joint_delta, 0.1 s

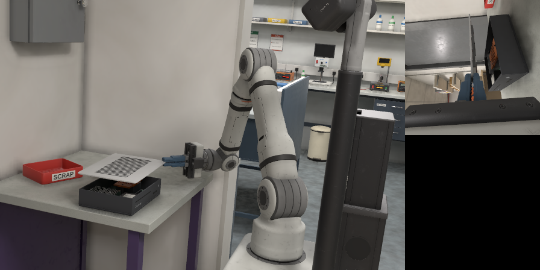R joints 51 28 131 -96 -92 -70, 459 -141 110, 70 72 0, 1 -1 -100, 3. Torso joints 389. Camera -110 1328 544, 29 -93 -21, -95 -31 8

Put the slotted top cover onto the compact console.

R500510496493505497497
